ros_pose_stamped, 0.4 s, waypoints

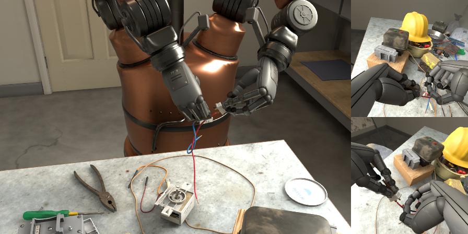R 516 -36 168, -21 49 -84, 97 -2 -25, 0, tips 15 33 91, 16 44 92, 5 37 56, -8 35 50. L 523 4 188, -8 -82 -57, -97 -8 25, 0, tips 13 -34 104, 20 -43 106, 5 -43 105, -8 -36 48. Camera 1094 -199 519, -85 15 -51, 18 98 0
right_pose: {position: {x: 0.5160, y: -0.0361, z: 0.1680}, orientation: {x: -0.710, y: -0.647, z: -0.093, w: 0.263}}
right_gripper: {position: 0.0000}
right_thumb: {thumb_x: 0.0146, thumb_y: 0.0333, thumb_z: 0.0909}
right_index: {index_x: 0.0163, index_y: 0.0438, index_z: 0.0919}
right_middle: {middle_x: 0.0055, middle_y: 0.0374, middle_z: 0.0563}
right_ring: {ring_x: -0.0083, ring_y: 0.0350, ring_z: 0.0501}
left_pose: {position: {x: 0.5231, y: 0.0043, z: 0.1876}, orientation: {x: 0.688, y: -0.557, z: 0.257, w: 0.387}}
left_gripper: {position: 0.0000}
left_thumb: {thumb_x: 0.0126, thumb_y: -0.0339, thumb_z: 0.1043}
left_index: {index_x: 0.0199, index_y: -0.0425, index_z: 0.1057}
left_middle: {middle_x: 0.0047, middle_y: -0.0430, middle_z: 0.1048}
left_ring: {ring_x: -0.0084, ring_y: -0.0358, ring_z: 0.0477}

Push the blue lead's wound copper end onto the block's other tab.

right_pose: {position: {x: 0.5161, y: -0.0360, z: 0.1679}, orientation: {x: -0.710, y: -0.647, z: -0.093, w: 0.263}}
right_thumb: {thumb_x: 0.0147, thumb_y: 0.0362, thumb_z: 0.0895}
right_index: {index_x: 0.0161, index_y: 0.0404, index_z: 0.0899}
right_middle: {middle_x: 0.0055, middle_y: 0.0375, middle_z: 0.0559}
right_ring: {ring_x: -0.0083, ring_y: 0.0347, ring_z: 0.0495}
left_pose: {position: {x: 0.5210, y: 0.0026, z: 0.1851}, orientation: {x: 0.688, y: -0.557, z: 0.257, w: 0.387}}
left_thumb: {thumb_x: 0.0140, thumb_y: -0.0416, thumb_z: 0.1016}
left_index: {index_x: 0.0196, index_y: -0.0414, index_z: 0.1042}
left_middle: {middle_x: 0.0050, middle_y: -0.0393, middle_z: 0.1031}
left_ring: {ring_x: -0.0083, ring_y: -0.0358, ring_z: 0.0478}
